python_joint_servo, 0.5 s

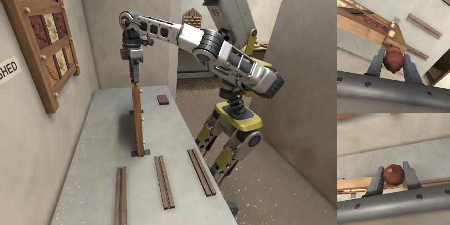R joints 144 84 -115 111 81 -75 -149, 473 -421 455, 72 -6 -69, -8 -100 1, 37. L joints 121 -8 -113 36 129 -100 48, 528 -11 436, 0 -1 -100, -12 99 -1, 37. Torso joints 386. Base. Camera 636 688 695, -30 -80 -53, -94 34 3
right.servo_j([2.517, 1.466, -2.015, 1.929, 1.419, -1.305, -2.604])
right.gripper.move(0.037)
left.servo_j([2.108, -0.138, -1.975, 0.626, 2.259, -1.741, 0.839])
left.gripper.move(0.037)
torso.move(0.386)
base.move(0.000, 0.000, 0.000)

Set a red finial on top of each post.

right.servo_j([2.475, 1.508, -2.026, 1.920, 1.343, -1.254, -2.585])
right.gripper.move(0.027)
left.gripper.move(0.027)
